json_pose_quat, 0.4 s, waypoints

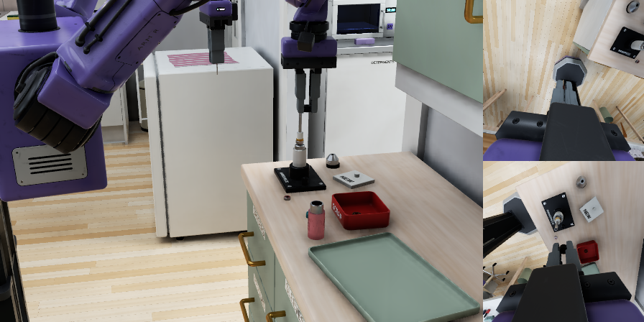R 505 -109 169, 0 0 -100, 96 -27 0, 13. L 403 157 217, 0 0 -100, 0 -100 0, 5. Base. Camera 90 -1077 467, 26 89 -36, 96 -29 -2
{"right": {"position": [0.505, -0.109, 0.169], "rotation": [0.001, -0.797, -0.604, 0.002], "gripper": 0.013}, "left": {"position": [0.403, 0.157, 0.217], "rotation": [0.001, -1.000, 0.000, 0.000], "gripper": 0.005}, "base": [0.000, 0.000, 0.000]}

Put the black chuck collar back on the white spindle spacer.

{"right": {"position": [0.507, -0.071, 0.180], "rotation": [0.001, -0.794, -0.607, 0.001], "gripper": 0.000}, "left": {"position": [0.403, 0.157, 0.216], "rotation": [0.000, -1.000, 0.000, -0.001], "gripper": 0.000}}
